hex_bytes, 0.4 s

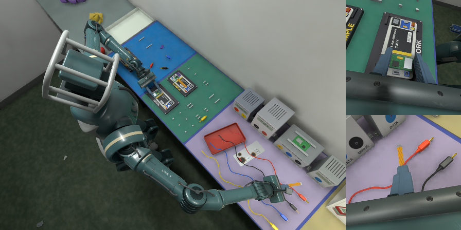R 396 1071 81, 76 64 12, 15 1 -99, 0. L -237 1075 636, 52 57 -64, -78 0 -63, 44. Base. Camera 1110, -11 91 41, 99 12 0

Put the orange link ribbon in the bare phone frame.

7DF81D83A7DB8077FFFFE800800800800800800A60800800800
